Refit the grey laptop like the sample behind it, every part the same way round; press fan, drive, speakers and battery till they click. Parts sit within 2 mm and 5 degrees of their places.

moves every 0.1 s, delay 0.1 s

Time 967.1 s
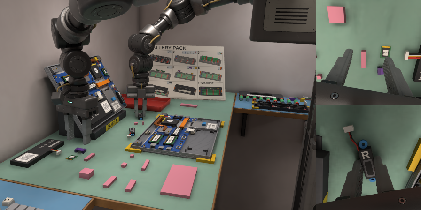C515 R487595559500600501599500516019e527486584 L451580453500600500414500551050e477483406

R500499500
R500495500500500500490
R500489500
R500480500
R502475499499499500500
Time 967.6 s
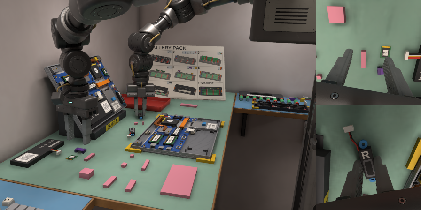C515 R487592559500600501599500516019e527483586 L451581453500600500414500551050e477483406

R511474498500495499500
R523478495500490499500e504480515
R534487492500484500500e507483517
R541495491499481500500e508490516
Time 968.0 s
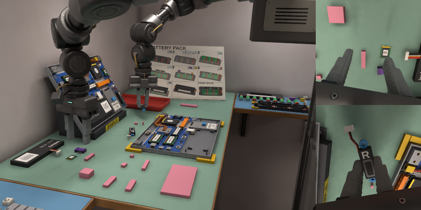C515 R493583558500600501597500525019e529475592 L451581452500600500414500551050e477483406

R545499490499479499500
R546500490500479499500
R546500490500479500500
R545500490500479500500e508504511
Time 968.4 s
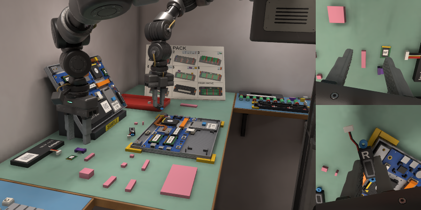C515 R511582554500600500586500551019e532474597 L451580453500600500414500551050e477483406

R545500490500479500500e510512511
R545500489500479499500e507512507
R546500489499479499500e505509504
R546500490500478500500e502509500
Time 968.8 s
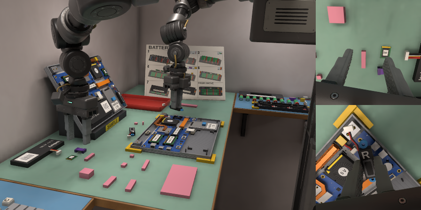C515 R528582550500600500568500574019e535478600 L451580453500600500414500551050e477483406

R545501490500479500500e505518501
R545503489500479500500e505524498
R542506490500480499500
R538509491500482500500
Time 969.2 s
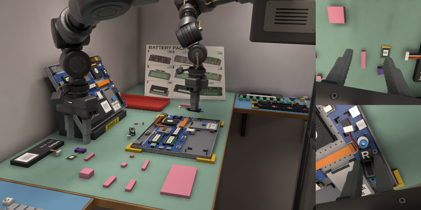C515 R546583547499600500544500590019e536485600 L451580452500600500414500551050e477483406

R529508493500487500500
R519506495500492500500e504518498
R508503498500496499500
R503501500
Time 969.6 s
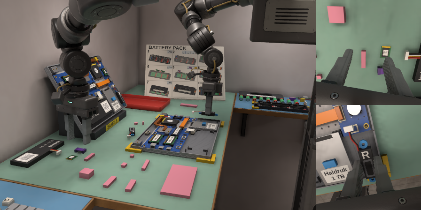C515 R557586544500600500528500596019e537492598 L451581452500600500414500551050e477483406

hold
hold
hold
R500508500500500501500
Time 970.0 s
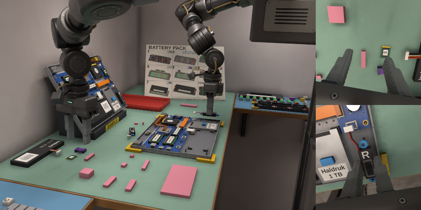C515 R557586545500600500528500596019e537492598 L451580453500600500414500551050e477483406

R500515500
R501515500
R500510500
R500507500
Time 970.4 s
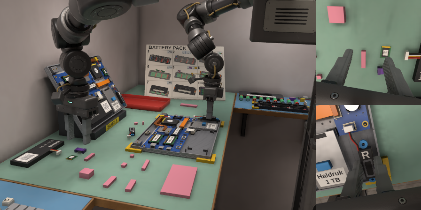C515 R557591545499600500527500596019e540496599 L451580453500600500414500551050e477483406

R500505500
R500503500
R500502500
hold
hold
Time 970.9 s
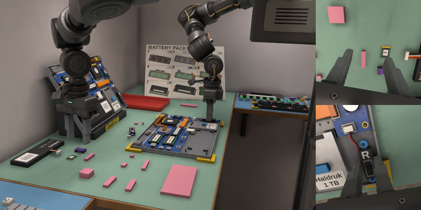C515 R557592545499600500527500596019e540497599 L451580452500600500414500551050e477483406

R500502500500500500510
R500502500500500500506
hold
hold
hold
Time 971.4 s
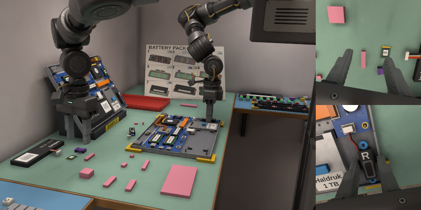C515 R557593545500600500527500596025e541498599 L451581453500600500414500551050e477483406

hold
R501499499
R501493499
R500489500
R499491500
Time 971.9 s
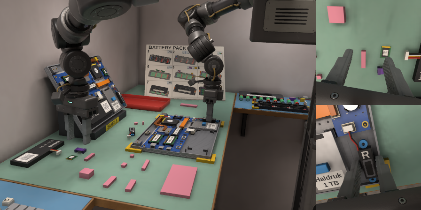C515 R557591544499600500527500596025e540496599 L451580453500600500414500551050e477483406

R500496500
hold
hold
R500500500500500500483
hold
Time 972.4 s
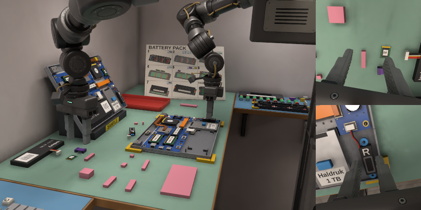C515 R557590544499600500527500596025e539495599 L451580453500600500414500551050e477483406

R500500500
hold
hold
R500503500
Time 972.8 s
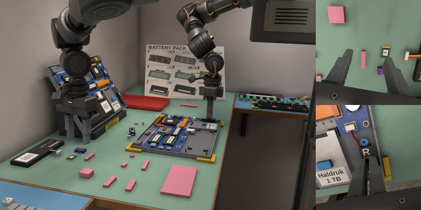C515 R557590544499600500527500596005e539495599 L451580452500600500414500551050e477483406

R500505500
R500508500
R500508500
R501510500
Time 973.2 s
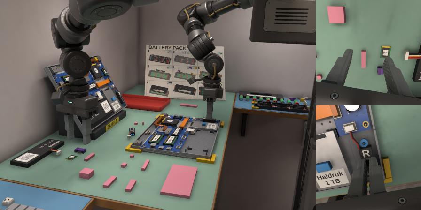C515 R557591544499600500528500596005e540497599 L451580452500600500414500551050e477483406

R501513501
R501514501
hold
hold
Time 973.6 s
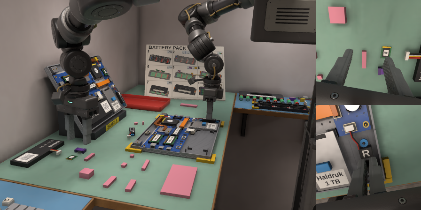C515 R557591544499600500527500596005e540497599 L451580452500600500414500551050e477483406

R501506501 L497504514500494500495
R501499501 L494509528500489500500
R501490501 L492513541500484500500
R501482503500500500540 L492513543500482500500
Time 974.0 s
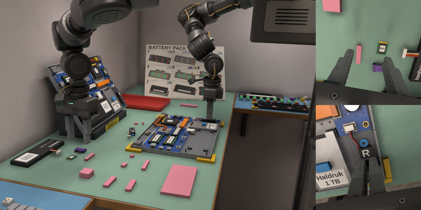C515 R557590545500600500527500596005e540496599 L449584461500600500408500539045e476487415

R505478512500500500540 L495511534500485500500
R511481526500500500540e516479527 L497507522500490501500
R517488541500500500539e539483547 L499504510
R521495550e565494559 L500501504
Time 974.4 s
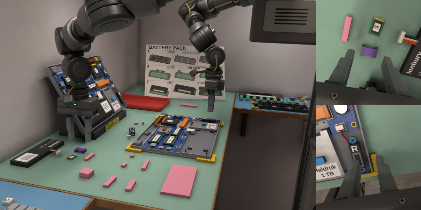C515 R560583554500600500527500596040e545489609 L447587471500600500403500525045e477490427

R522496552e577495559
R521495549e574488550
R515494536
R509496522
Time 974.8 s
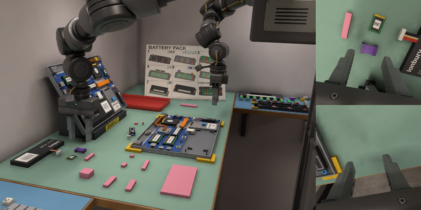C515 R568581573500600500528501596050e572485629 L447587472500600500403500525045e477490427

R503498510
hold
hold
R500500500
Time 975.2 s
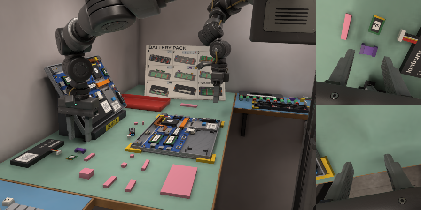C515 R568581575500600500527500596050e576484631 L447587471500600500403500525045e477490427

hold
hold
hold
hold
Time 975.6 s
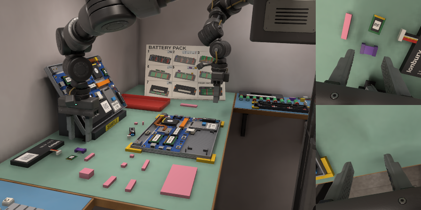C515 R568580575500600500527500596050e576484631 L447587471500600500403500525045e477490427

hold
L500509500
L500518501
L500521500
L499518501
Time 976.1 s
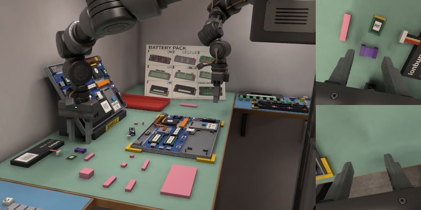C515 R568580575500600500527500596050e576484631 L447591471500600500403500525045e479493429

L500512500
L500507500
L500503500501500500500
hold
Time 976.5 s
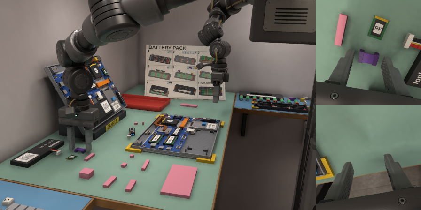C515 R568581575500600500527500596050e576484631 L447596472500600500403500525045e480496431

hold
L501500500500500500482
hold
hold
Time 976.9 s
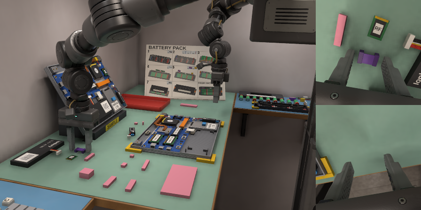C515 R568581575500600500527500596050e576484631 L447596472500600500403500525034e480496430

hold
L500499499
L500495500500500500495
L499489500
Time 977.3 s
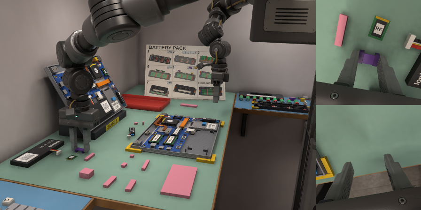C515 R568581575500600500527500596050e576484631 L447595472500600500403500525030e479495430

L499480500
L502474501e493481492
L511473507
L524478514
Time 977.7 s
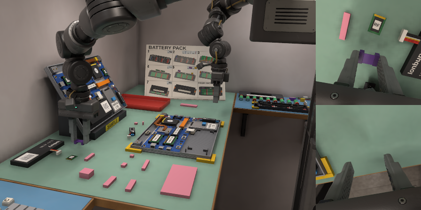C515 R568580575500600500527500596050e576484631 L448586473500600501403499525030e477489427

L536487521499501499500
L543495526
L547500529
L549500529e502501518
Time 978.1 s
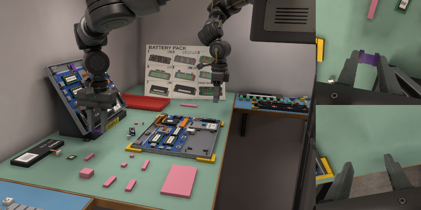C515 R568581575500600500527500596050e576484631 L463583482500600500403500526030e478490429

L549500529e502497522
L548499528500501500500e503496527
L548500529e506498530
L547501529e508501532
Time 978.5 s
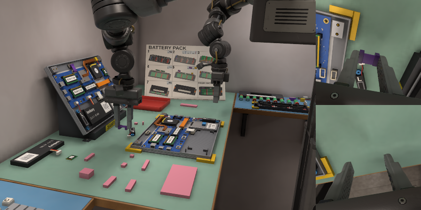C515 R568580575500600500527500596050e576484631 L482583494500600500404500526030e479489439

L545505527
L540509524e512508531
L530509518500501500500e509501525
L519507511e506499517
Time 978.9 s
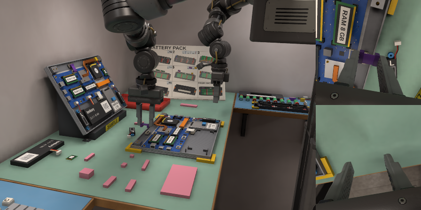C515 R568581575500600500527500596050e576484631 L498586504500600500404500527030e483491452

L509503505e503499508
hold
hold
hold
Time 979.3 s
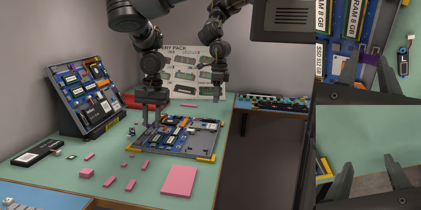C515 R568581575500600500527500596050e576484631 L500587505500600500404500527030e484491454

hold
L500504499500500499500
L500509499499500498500
L500510499499501498500
L500508500
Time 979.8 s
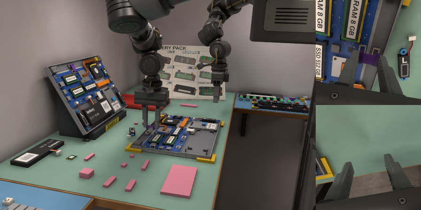C515 R568581575500600500527500596050e576484631 L500589505502600499404502527030e484492454

L500506500
L500505500
L501504500
L500504500
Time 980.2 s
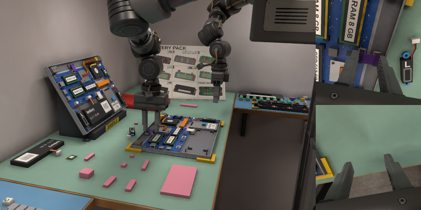C515 R568581575500600500527500596050e576484631 L500591505502600499404502528030e485494454

hold
L500504500500500499500
hold
hold
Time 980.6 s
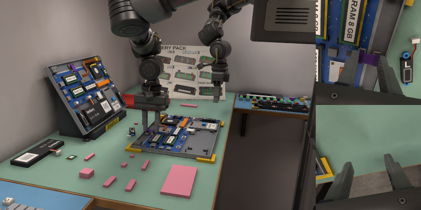C515 R568581575500600500527500596050e576484631 L500591505502600499404502528030e485494454

L500504499500500499510
L500504499500500499506
hold
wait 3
L500497500
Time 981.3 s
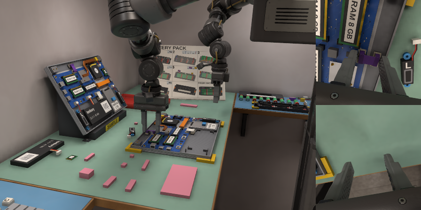C515 R568581575500600500527500596050e576484631 L500592505502600498404503528036e485494454

L500492500
L500490500
hold
L501498500
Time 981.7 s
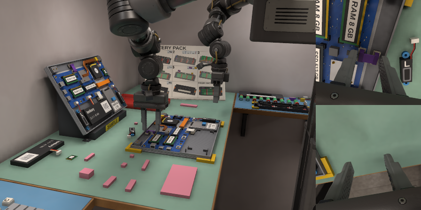C515 R568581575500600500527500596050e576484631 L500590505502600499404503528036e484493454

hold
L500500500500500500474
hold
L500500500
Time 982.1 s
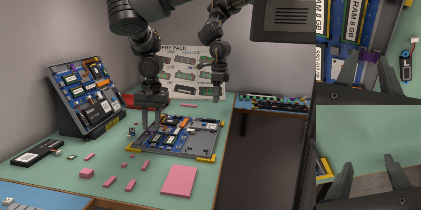C515 R568581575500600500527500596050e576484631 L500589505503600499404503528018e484493454

hold
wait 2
L500501500
L500504500
L500506500
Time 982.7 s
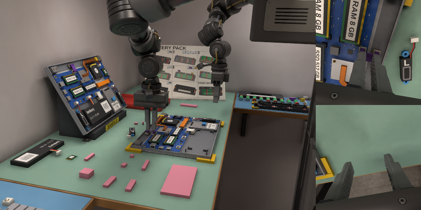C515 R568581575500600500527500596050e576484631 L500590505503600498404503528010e484493454

L500507500
L500509500
L500512499
L500510500
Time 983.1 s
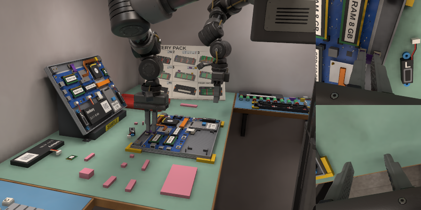C515 R568580575499600500527500596050e576484631 L500591505502600498404502528010e485494454

hold
hold
hold
L500504500
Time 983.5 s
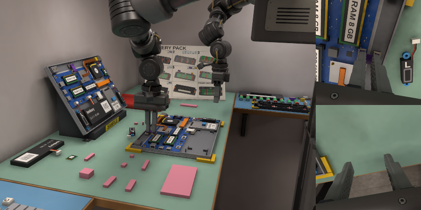C515 R569580575499600500527500596050e576484631 L500591505501600499404502528010e485494454

L500498500
L500489500
L499482500500499500524
L495481502500496500500
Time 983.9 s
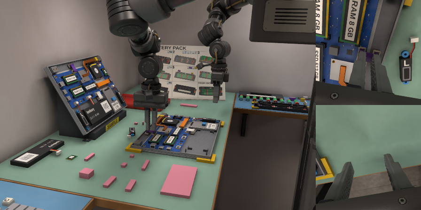C515 R568581575500600500527500596050e576484631 L500588505502600499404503528010e484492454

L490486506500493500500
L483492510500489501500
L479497512500486501500
L477502513500484501500
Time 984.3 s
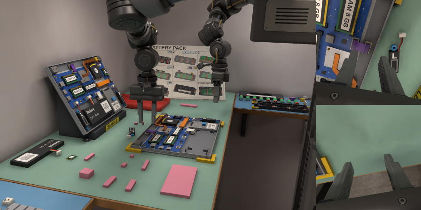C515 R568580575500600500528500596050e576484631 L494584508502600499401502514034e484490455

L477505513501484501500e504500509
L479507511501486501500
L480506510501487501500
L486505508500490501500
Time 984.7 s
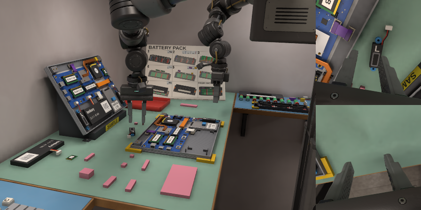C515 R568580575500600500527500596050e576484631 L486586513501600500400501494034e485490459

L490503505500493501500
hold
hold
hold
